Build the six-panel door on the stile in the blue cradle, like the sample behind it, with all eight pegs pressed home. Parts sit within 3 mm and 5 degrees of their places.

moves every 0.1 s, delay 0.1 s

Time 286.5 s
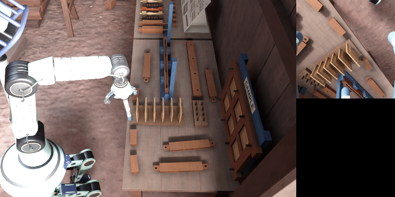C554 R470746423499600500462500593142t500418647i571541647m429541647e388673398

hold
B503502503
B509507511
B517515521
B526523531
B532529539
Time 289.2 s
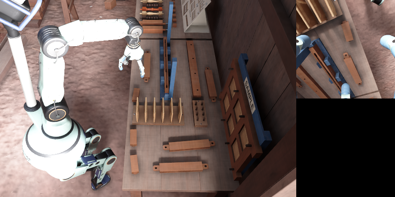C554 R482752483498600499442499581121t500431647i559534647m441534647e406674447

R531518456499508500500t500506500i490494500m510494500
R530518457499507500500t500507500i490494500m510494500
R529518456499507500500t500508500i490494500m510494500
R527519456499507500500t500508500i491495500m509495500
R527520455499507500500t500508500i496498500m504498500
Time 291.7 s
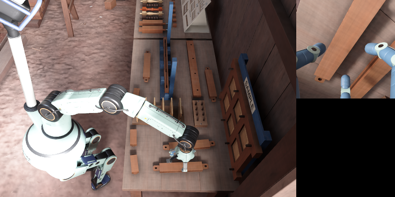C554 R541806379500600500494500600073t500455647i538522647m462522647e464720411

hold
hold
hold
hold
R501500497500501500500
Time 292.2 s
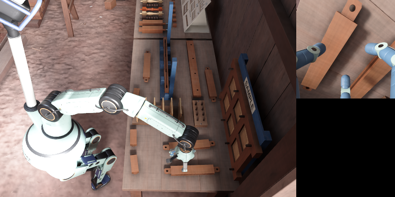C554 R541806379500600500494500600073t500455647i538522647m462522647e463720411

R503500493
R503500490500501500500
R503500489
R502500491500501500500
R502500494
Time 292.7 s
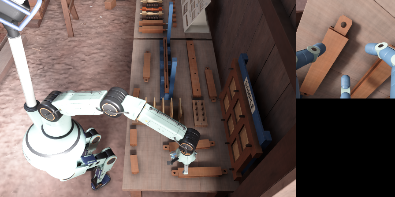C554 R542806375500600500496500600073t500455647i538522647m462522647e464723408

R501500497
hold
hold
hold
B503497500
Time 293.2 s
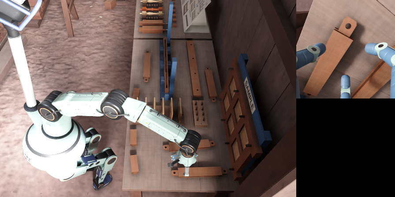C554 R543806374500600500496500600073t500455647i538522647m462522647e465724407

B511491501
B520485502
B523482503
B518486502
hold
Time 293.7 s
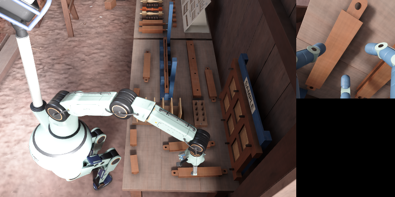C554 R554806375500600500495500600073t500455647i538522647m462522647e474724408

hold
hold
hold
hold
hold
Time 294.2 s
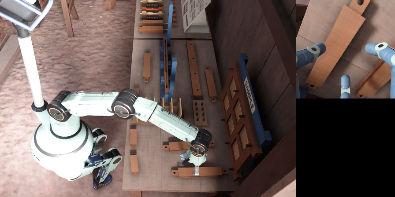C554 R555806375500600500496500600073t500455647i538522647m462522647e476724408

hold
hold
hold
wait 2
R501500500
hold
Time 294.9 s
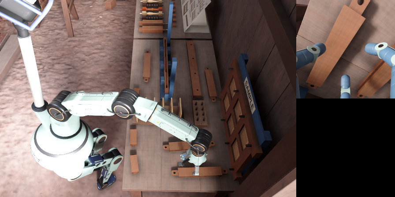C554 R555805375500600500496500600073t500455647i538522647m462522647e476724408

hold
hold
R501491505
R502482510500500501500
R503477513
R503477512
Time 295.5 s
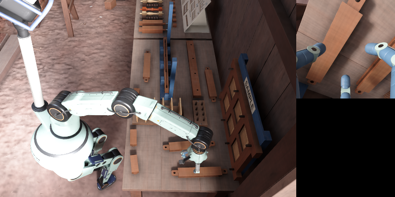C554 R555802377499600500495500600073t500455647i538522647m462522647e476724409

R502480510
R501486508
R501494504
hold
hold
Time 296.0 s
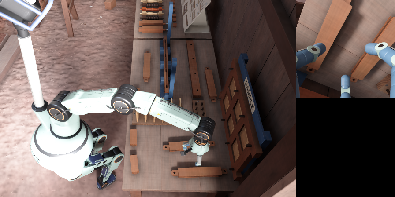C554 R556793382499600500496500600073t500455647i538522647m462522647e475721411

hold
hold
B500495500
B500487500
B499479500
B499476500
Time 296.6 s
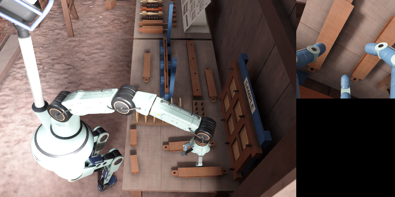C554 R558793380499600500496500600073t500455647i538522647m462522647e477721409

B499478500
B500484500
B500493500
hold
hold
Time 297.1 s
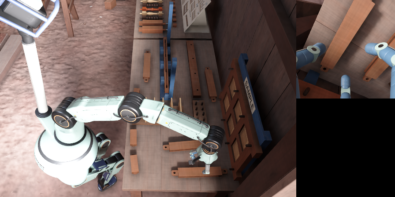C554 R564793372499600500496500600073t500455647i538522647m462522647e483721402

hold
hold
R500500500
hold
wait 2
R500509500
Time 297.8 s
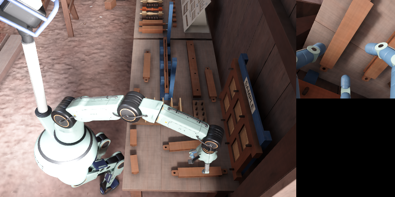C554 R564793372499600500496500600073t500455647i538522647m462522647e483721402

R500518500
R501523500
R501523500
R500519500
R500513500
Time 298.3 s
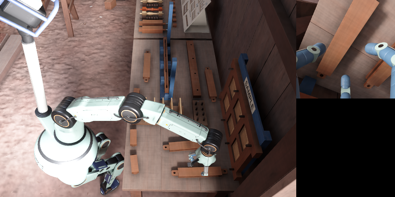C554 R564802373499600500495500600073t500455647i538522647m462522647e484724402

R500507500
hold
hold
hold
R500508499
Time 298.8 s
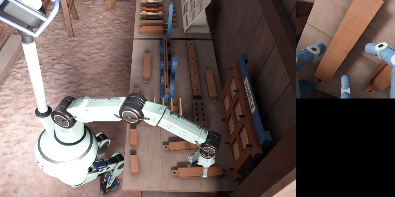C554 R564806373499600500495500600073t500455647i538522647m462522647e484725402

R500517499
R500523499
R500523499
R500519500
R500514500
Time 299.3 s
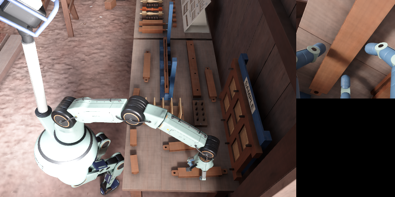C554 R564815372499600500496500600073t500455647i538522647m462522647e486728401

hold
R500502500
hold
Rt500512500i491495500m510495500
Rt500508499i490494498m510494498
Rt500503500i496498500m503498500
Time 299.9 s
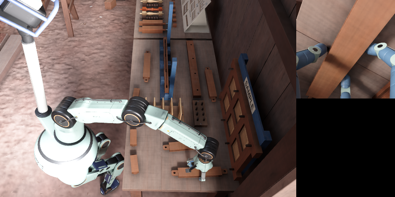C554 R564818372499600500496500600064t500460647i535520647m465520647e486729401

Rt500499500i496497500m500499500
Rt500515497i486491496m514491496
Rt500527491i471483486m530482486
Rt500535485i464478477m538478477
Rt500530488i476481485m524481485
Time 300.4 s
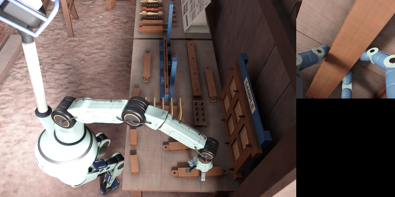C554 R564818372499600500496500600042t500464646i518517643m481516643e486729401

R500499500t500532486i482481487m519481486
Rm513481489
hold
Rt500532486
hold
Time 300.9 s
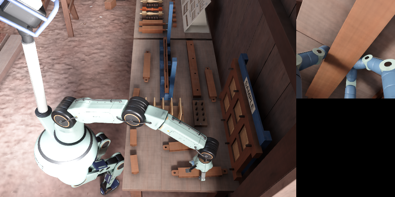C554 R564818372499600500496500600032t500464646i508516639m493516639e486729401

hold
R500487500
R498475503501502500500
R490473512504507501500
R482478522508512502500
R478483528510515501500
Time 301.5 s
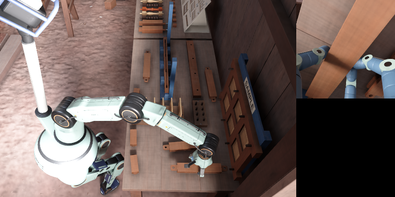C554 R561809376498600504503496600032t500464646i508516639m493516639e484724402

R478487531511516501500
R479489532510516501500
R479489534509516501500
R480488535508517501500
R480487535508517501500
